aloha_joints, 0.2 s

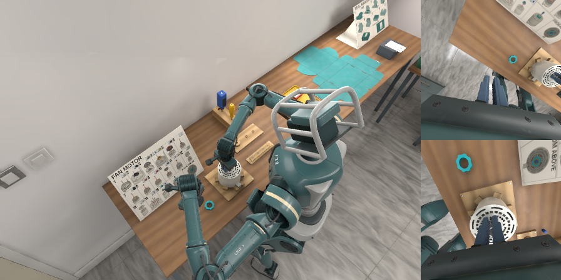R joints 88 7 -99 102 -95 82 21, 356 46 928, 2 -1 -100, 96 -27 2, 8. L joints 119 82 -101 128 -76 101 -127, 321 331 1079, 0 0 -100, 10 -99 0, 9. Torso joints 421. Base. Camera -11 625 2147, 35 -46 -82, -83 -56 -4
[2.076, 1.431, -1.766, 2.233, -1.322, 1.766, -2.219, 0.08, 1.537, 0.126, -1.730, 1.784, -1.659, 1.432, 0.368, 0.07, 0.421, 0.000, 0.000, 0.000]

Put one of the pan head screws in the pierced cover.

[2.076, 1.430, -1.766, 2.233, -1.322, 1.766, -2.219, 0.08, 1.531, 0.125, -1.741, 1.791, -1.680, 1.422, 0.380, 0.00, 0.421, 0.000, 0.000, 0.000]
